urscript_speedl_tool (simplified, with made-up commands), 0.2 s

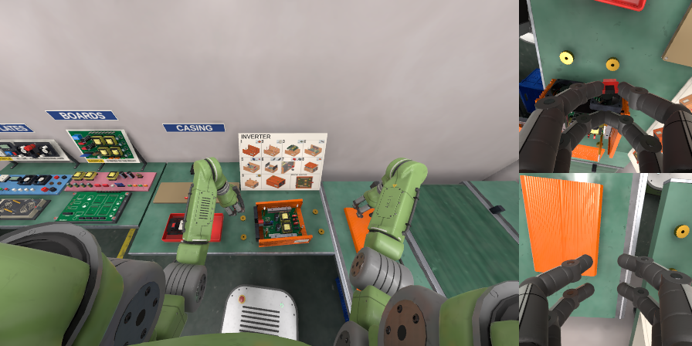R 430 652 316, 0 100 0, -100 0 -9, 26, tips 19 -21 146, 18 21 146, -18 21 146, -18 -21 146. L -89 663 334, 29 96 -3, -17 8 98, 12, tips 19 19 145, 18 -9 146, -18 -5 145, -18 4 144. Base. Head 7 52. Camera 1609, 0 79 62, 100 0 0

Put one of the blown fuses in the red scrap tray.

right: speedl(in_tool([0.000, 0.002, -0.001, 0.00, 0.00, 0.00]), a=5)
right: rq_move(202)
right: set_thumb([0.000, 0.000, 0.000])
right: set_index([0.000, 0.000, 0.000])
right: set_middle([0.000, 0.000, 0.000])
right: set_ring([0.000, 0.000, 0.000])
left: speedl(in_tool([0.290, -0.022, -0.003, 0.18, -0.29, 0.96]), a=5)
left: rq_move(255)
left: set_thumb([0.000, 0.000, 0.000])
left: set_index([0.000, 0.000, 0.000])
left: set_middle([0.000, 0.000, 0.000])
left: set_ring([0.000, 0.000, 0.000])
set_base([0.000, 0.000, 0.00])
set_head([0.00, 0.00])
